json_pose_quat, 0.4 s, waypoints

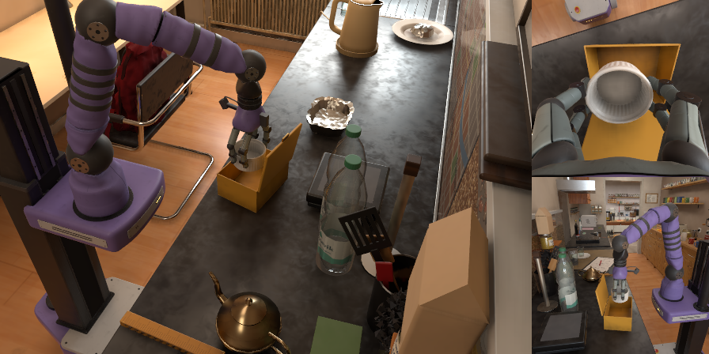R 434 168 143, 0 0 -100, 22 98 0, 74, tips 19 -47 147, 18 43 147, -18 43 147, -18 -46 147. Camera 781 -762 933, -23 71 -66, 94 33 3
{"arm": {"position": [0.434, 0.168, 0.143], "rotation": [0.001, 0.110, 0.994, -0.001], "gripper": 0.074, "thumb": [0.019, -0.047, 0.147], "index": [0.018, 0.043, 0.147], "middle": [-0.018, 0.043, 0.147], "ring": [-0.018, -0.046, 0.147]}}

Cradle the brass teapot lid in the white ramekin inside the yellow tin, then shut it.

{"arm": {"position": [0.437, 0.189, 0.127], "rotation": [0.002, 0.110, 0.994, 0.002], "gripper": 0.060, "thumb": [0.018, -0.036, 0.147], "index": [0.018, 0.021, 0.144], "middle": [-0.018, 0.020, 0.144], "ring": [-0.018, -0.021, 0.144]}}
